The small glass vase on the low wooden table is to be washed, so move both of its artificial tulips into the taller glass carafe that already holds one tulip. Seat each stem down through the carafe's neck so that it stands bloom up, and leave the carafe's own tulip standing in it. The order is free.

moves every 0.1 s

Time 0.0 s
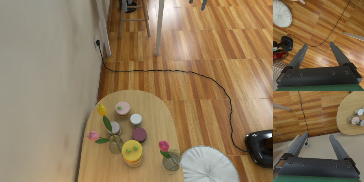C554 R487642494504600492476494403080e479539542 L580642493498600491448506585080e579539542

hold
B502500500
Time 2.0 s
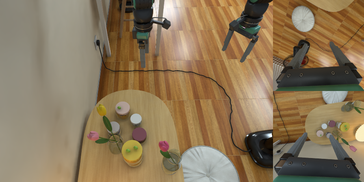C554 R508642391505600492482493402080e498539442 L601642396498600491443506582080e597539448

B550508504
B544507503
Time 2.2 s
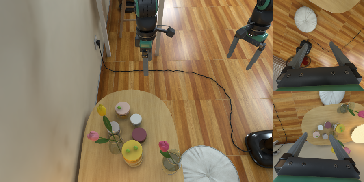C554 R511642381505600493482493402080e500539431 L603642386498600491443506582080e599539437

B536505503
B528504503
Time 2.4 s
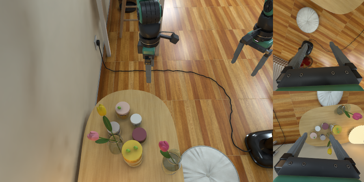C554 R512642373505600492483493402080e502539423 L605642379498600491442506581080e601539429

B519503502
B511502501
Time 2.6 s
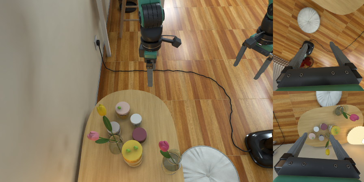C554 R514642369505600493483494402080e503539418 L606642375498600491442506581080e602539425

hold
hold
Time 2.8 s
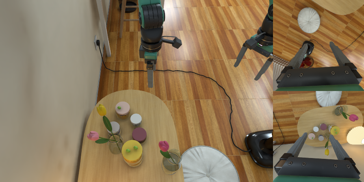C554 R514642369505600493483494402080e503539417 L606642375498600491442506581080e602539424

hold
hold
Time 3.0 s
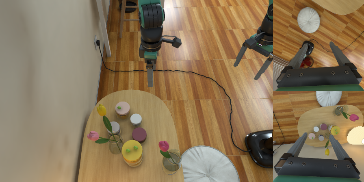C554 R513642370505600493483494402080e503539417 L606642375498600491442506581080e602539424

hold
R501500499
R504499494498501498500
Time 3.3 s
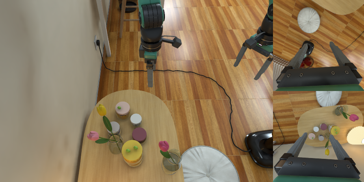C554 R513642370505600493483494402080e503539417 L606642375498600491442506581080e602539424

R511496484494502495500
R520491471489505490500
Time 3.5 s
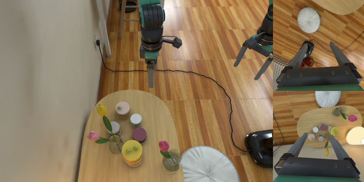C554 R515642368507599491482492402080e503539417 L606642375498600491442506581080e602539424

R529485455483507486500
R535475440478510482500
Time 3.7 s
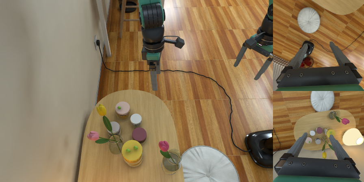C554 R519640362513598482478485404080e503539417 L606642375498600491442506581080e602539424

R536463425472514479500
R532448413467519476500
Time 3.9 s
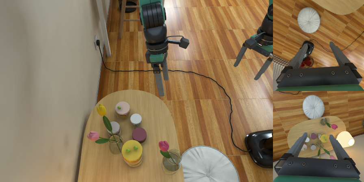C554 R525635350522592468469475408080e503539416 L606642375498600491442506581080e602539424

R522433404463524474500
R506418401461529473500
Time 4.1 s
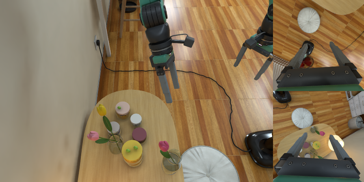C554 R530625335529580448454463419080e503538415 L606642375498600491442506581080e602539424

R485407403459535474500
R462401412460541475500
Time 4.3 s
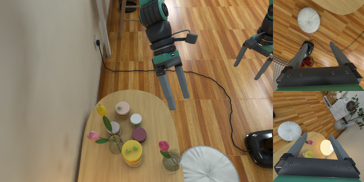C554 R529611319529561426435456438080e504538414 L606642375498600491442506581080e602539424

R438403427463547476500
R417411447468552476500
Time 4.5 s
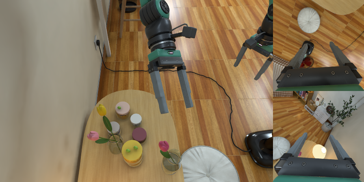C554 R521595305515541410417456466080e504538413 L606642375498600491442506581080e602539424

R402426470474555477500
R395448493482557478500
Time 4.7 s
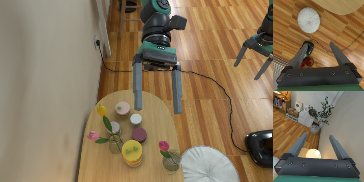C554 R506581298492525403406465499080e504538412 L606642375498600491442506581080e602539424

R397471514490557479500
R407492530497555480500
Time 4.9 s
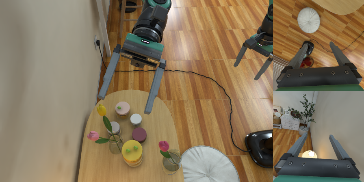C554 R489575299465520409407478531080e504538411 L606642375498600491442506581080e602539424

R423509542504550480500
R442522549509545480500
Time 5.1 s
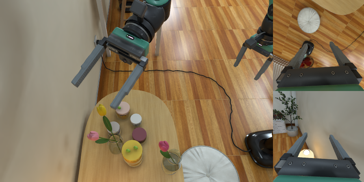C554 R475575305443526422418488556080e504538409 L606642375498600491442506581080e602539424

R461530552513539480500
R477532550515532480500
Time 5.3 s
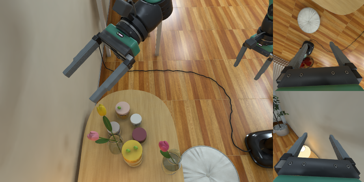C554 R467579313430537439432493573080e504537408 L606642375498600491442506581080e602539424

R490530545515526482500
R499526538514519484500
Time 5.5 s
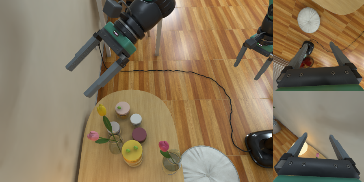C554 R465585321426550454444494582080e504537407 L606642375498600491442506581080e602539424

R504520530512514487500
R505514521509509491500
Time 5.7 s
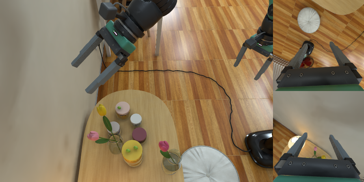C554 R465588327427558464451492587080e504537406 L606642375498600491442506581080e602539424

hold
hold
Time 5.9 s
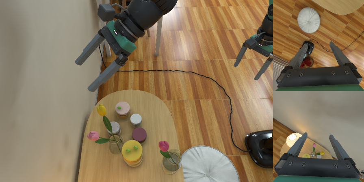C554 R466590329428563469454490588080e504537406 L606642375498600491442506581080e602539424

R500501501501501499500
hold
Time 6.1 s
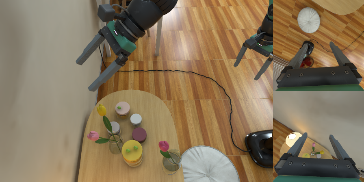C554 R466590329428563470454490588080e504537406 L606642375498600491442506581080e602539424

hold
hold
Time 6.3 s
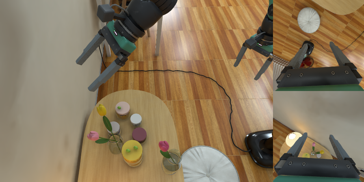C554 R466590329429563471454490588080e504537405 L606642375498600491442506581080e602539424

R500501500 L500501500
R500503500e500504500 L500504500e500504500
R500507500e500508501 L500507500e500508500
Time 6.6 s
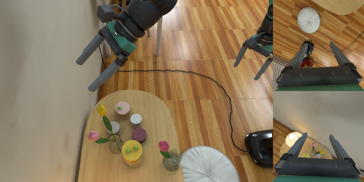C554 R466591329429563471454490588080e504537405 L606643375498600491442506581080e602539424

R500512500e500513501 L500512500e500513501
R500517501e500517501 L500516500e500517501
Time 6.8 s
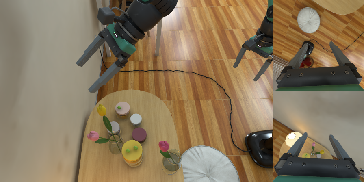C554 R466592329429563471454490588080e504539405 L606644375498600491442506581080e602541424

R500521500e500521500 L500521500e500521500
R500525500e500524500 L500525500e500524499
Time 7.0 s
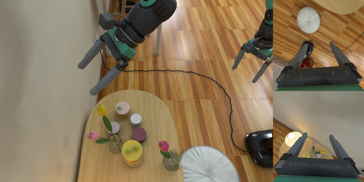C554 R466595329429563471454490588080e504542405 L606647375498600491442506581080e602544424

R500529500e500526499 L500529500e500526497
R500533500e500527499 L500533500e501527494
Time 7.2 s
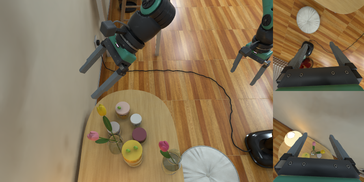C554 R466600329429563471454490588080e504546405 L606652375498600491442506581080e602548424

R500532500e500527499 L500533500e501527495
R500530500e500527500 L500530500e500527497
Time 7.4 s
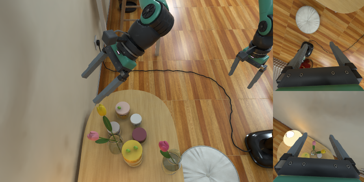C554 R466606330428563471454490588080e504551405 L606658375498600491442506581080e603552423

R500527500e500527500 L500527500e500527500
R500527500e500527500 L500526500e500527501
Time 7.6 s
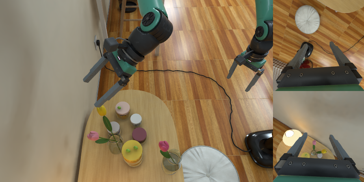C554 R466610329428563471454490588080e504555405 L606662375498600491442506581080e603557422

R500527500e500527500 L500527500e500527500
R500527500e500527500 L500528500e500527499
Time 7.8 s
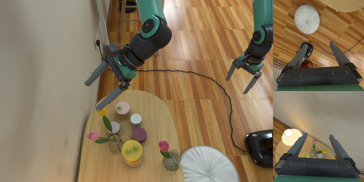C554 R466615330428563471454490588080e504560405 L606667375498600491442506581080e603561422

R500526500e500527500 L500527500e500527500
R500526500e500527500 L500526500e500527502
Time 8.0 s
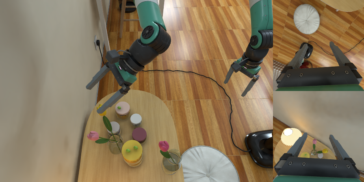C554 R466619329429563471454490588080e504564405 L606672375498600491442506581080e603566422

R500527500e500527500 L500526500e500527501
R500527500e500527500 L500526500e500527501
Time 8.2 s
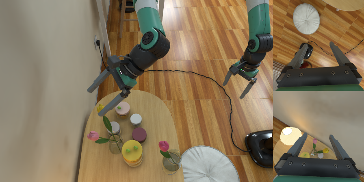C554 R466624330428563471454490588080e504569405 L606676375498600491442506581080e603570422

R500526500e500527500 L500526500e500527500
R500526500e500527500 L500526500e500527501
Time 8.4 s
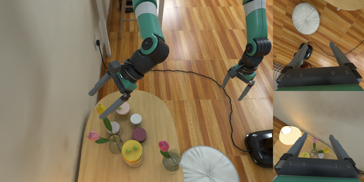C554 R466628329429563471454490588080e504573405 L606680375498600491442506581080e603575422

R500528500e500527500 L500528500e500527499
R500528500e500527500 L500528500e500527499
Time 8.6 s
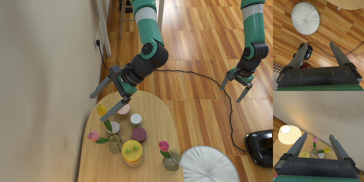C554 R466633330429563471454490588080e504577405 L606685375498600491442506581080e603579422

R500527500e500527500 L500527500e500527500
R500526500e500527500 L500526500e500527501
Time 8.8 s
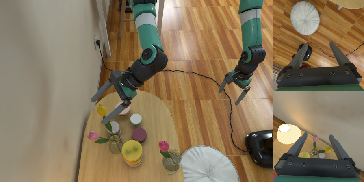C554 R466637329429563471454490588080e504582405 L606689375498600491442506581080e603583422

R500526500e500527501 L500526500e500527501
R500527500e500527500 L500527500e500527500
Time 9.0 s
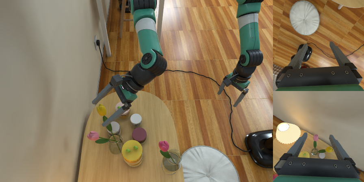C554 R466641330429563471454490588080e504586405 L606693375498600491442506581080e603588422

R500527500e500527500 L500527500e500527500
R500526500e500527500 L500526500e500527501
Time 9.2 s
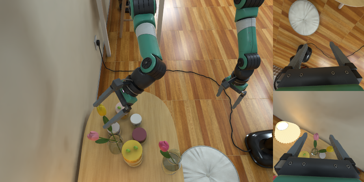C554 R466646329429563471454490588080e504591405 L606698375498600491442506581080e603592422

R500527500e500527500 L500527500e500527500
R500528500e500527500 L500528500e500527499
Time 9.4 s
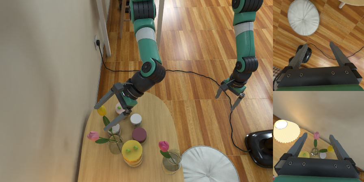C554 R466650329429563471454490588080e504595405 L606702375498600491442506581080e603597423

R500527500e500527500 L500527500e500527500
R500526500e500527500 L500526500e500527501
